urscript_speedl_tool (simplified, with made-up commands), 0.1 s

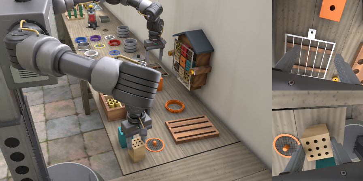R 1 710 716, 1 100 0, -87 1 -50, 51. L 103 636 1336, 0 100 1, -96 0 -30, 74. Base. Camera 1585, 0 54 84, 100 0 0

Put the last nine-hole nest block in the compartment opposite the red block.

right: speedl(in_tool([0.000, -0.003, -0.025, 0.00, 0.00, 0.00]), a=5)
right: rq_move(159)
left: speedl(in_tool([0.000, 0.000, 0.000, 0.00, 0.00, 0.00]), a=5)
left: rq_move(83)
set_base([0.000, 0.000, 0.00])
